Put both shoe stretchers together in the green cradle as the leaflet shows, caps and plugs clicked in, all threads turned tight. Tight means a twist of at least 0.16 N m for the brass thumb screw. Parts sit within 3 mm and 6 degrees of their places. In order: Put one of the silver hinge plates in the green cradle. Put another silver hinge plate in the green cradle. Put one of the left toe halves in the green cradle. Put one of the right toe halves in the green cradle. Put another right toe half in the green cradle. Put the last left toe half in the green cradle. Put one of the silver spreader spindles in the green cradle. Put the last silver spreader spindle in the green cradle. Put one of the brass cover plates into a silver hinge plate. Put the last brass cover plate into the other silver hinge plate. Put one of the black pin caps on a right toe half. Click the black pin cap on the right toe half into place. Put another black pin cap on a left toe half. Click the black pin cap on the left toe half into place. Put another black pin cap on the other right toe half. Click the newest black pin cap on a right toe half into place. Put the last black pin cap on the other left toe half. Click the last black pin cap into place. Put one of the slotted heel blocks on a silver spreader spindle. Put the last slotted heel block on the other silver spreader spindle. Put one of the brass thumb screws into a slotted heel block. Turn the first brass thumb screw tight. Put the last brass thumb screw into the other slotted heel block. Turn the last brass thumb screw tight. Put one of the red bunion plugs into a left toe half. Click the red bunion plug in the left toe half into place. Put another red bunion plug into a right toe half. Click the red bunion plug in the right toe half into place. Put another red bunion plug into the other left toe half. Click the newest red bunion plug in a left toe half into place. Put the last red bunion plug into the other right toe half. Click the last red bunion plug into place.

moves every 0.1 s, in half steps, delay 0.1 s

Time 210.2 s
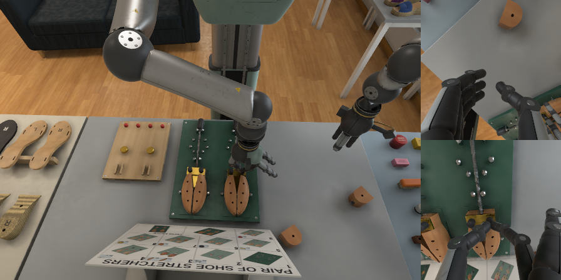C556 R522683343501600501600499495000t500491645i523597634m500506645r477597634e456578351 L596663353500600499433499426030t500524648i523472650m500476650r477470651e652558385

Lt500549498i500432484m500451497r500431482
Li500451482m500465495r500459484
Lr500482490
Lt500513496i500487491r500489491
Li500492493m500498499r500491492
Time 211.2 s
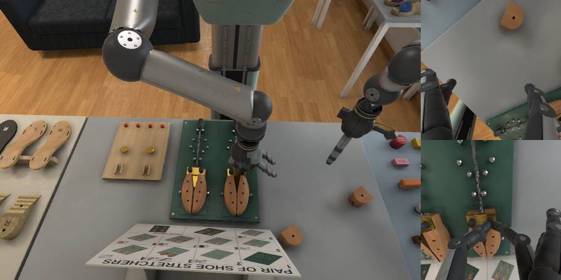C556 R521681343500600501600500495000t500491645i523598633m500508646r477598634e456577351 L597664350500600499440499420121t500570645i523402633m500431647r477397629e652558385

R491430505m500515501r500504496e485456494 L532520452500442500500t500490500m500510500
R479418509r500504496e477436493 L541526441500426500500t500491500m500511500
R461420509m500505500e463424496 L544528434498418500500t500493500m500511500
R431432513t500497500e436438504 L547530428498414500500t500494500m500511500
R407452517e409472513 L546530428500418498500t500494499m500511499
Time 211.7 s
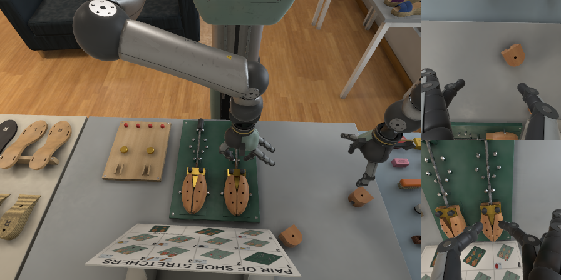C556 R512662345500600500600500495028t500476645i523603629m500522647r477598633e445561351 L609672332499600500506500400093t500558646i523402633m500448647r477397629e650561381

R386476522e390494526 L539534439500426498500t500493499m500511499
R374492522 L530534450498440498500t500493499m500505500
R368498524500500500500 L519532472498464500500t500492500m500505501
R370498526 L507526493498488500500t500491500m500503500
R368500528e388494574 L502514502t500491500m500503500
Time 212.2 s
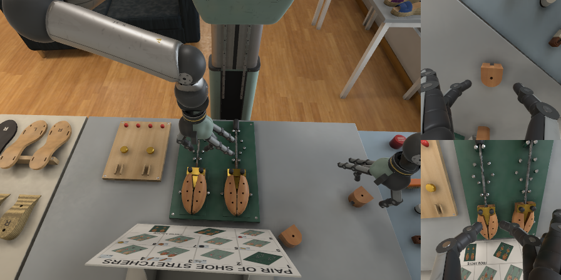C556 R479658351501600500600499495030t500475645i523603629m500523647r477598633e412559364 L616681321499600500549500413073t500549645i523402633m500458647r477397629e645566376

R370500526e393490584 Lt500499500i500496497m500506499r500501501
R372500524e401494593 Lt500503500i500496496m500501500r500500501
R372500522e412494600 Lt500501500
R368502524 Lt500496500
R368500526 L500500502t500497500i500499499m500504500
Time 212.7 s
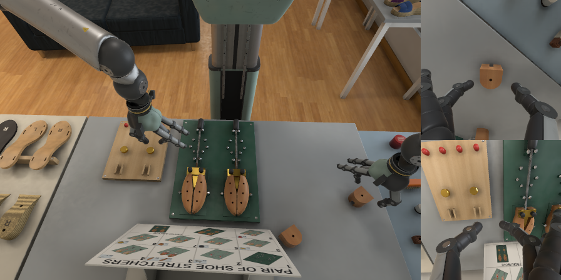C556 R444659357501600500600499495030t500475645i523603629m500523647r477598633e385558392 L616682321500600499549500413068t500546645i523398630m500461646r477398630e645567375

R370498526 Lt500499500i500499499m500499500r500499499
R372498526500500502500 Lt500497500m500499500
R384504522
R400510520 Lr500498498
R435520514
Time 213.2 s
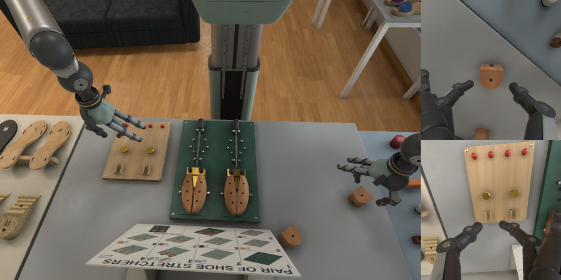C556 R411660364502600500600498495030t500475645i523603629m500523647r477598633e374561421 L616681321500600499549499413064t500542645i523397629m500460646r477399631e645567375

R474526505
R494518501
hold
hold
R502498504
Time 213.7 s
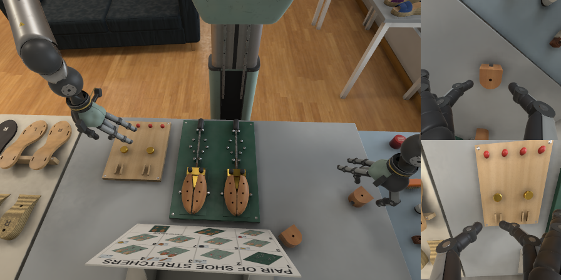C556 R408664364501600500600499495030t500475645i523603629m500523647r477598633e374561422 L616682321500600499549500413064t500542645i523397629m500460646r477399631e645567375

hold
hold
R502500502
R504500501
hold
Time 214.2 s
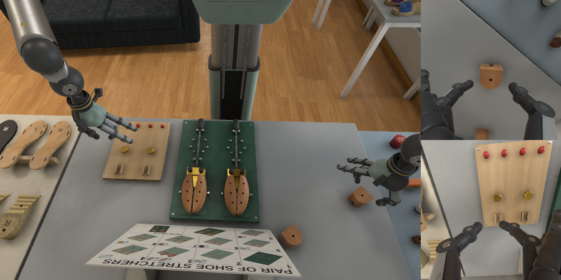C556 R408664364501600500600499495030t500475645i523603629m500523647r477598633e374562422 L616682321500600499549500413064t500542645i523397629m500460646r477399631e645567375

hold
R500498502
hold
L500506502500498500500
L500520502
L500530502
L500536502
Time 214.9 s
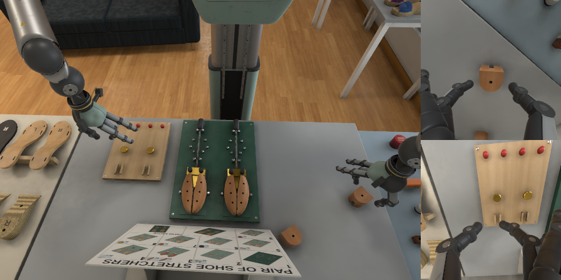C556 R408664364501600500600499495030t500475645i523603629m500523647r477598633e374562422 L616686321500600499550500413064t500542645i523397629m500460646r477399631e644569374

L502536504500498500500
L502530504
L500518502
hold
hold
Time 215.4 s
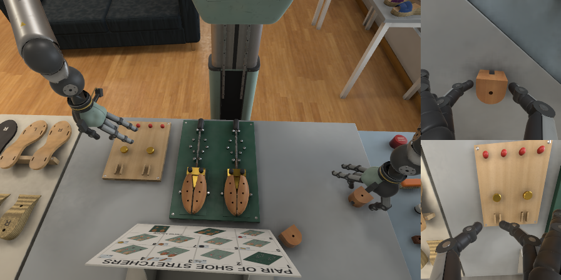C556 R408664364501600500600499495030t500475645i523603629m500523647r477598633e374562422 L616693321500600500550500414064t500542645i523397629m500460646r477399631e642572373

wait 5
Lt500497500m500503500r500498498
Lt500495500m500505500
hold
Lt500495500m500505500
Lt500495500m500505500
